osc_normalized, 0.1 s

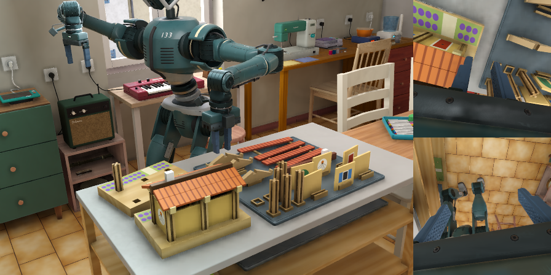R 350 -225 355, 0 0 -100, 0 -100 0, 110. L 412 552 191, 0 0 -100, -96 26 0, 31. Base. Camera 1359 1296 718, -71 -60 -38, -63 77 -4

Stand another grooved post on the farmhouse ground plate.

[0.000, 0.000, 0.000, 0.000, 0.000, 0.000, -1.00, -0.077, 0.127, -0.010, -0.002, -0.001, -0.013, 0.43, 0.000, 0.000, 0.000]
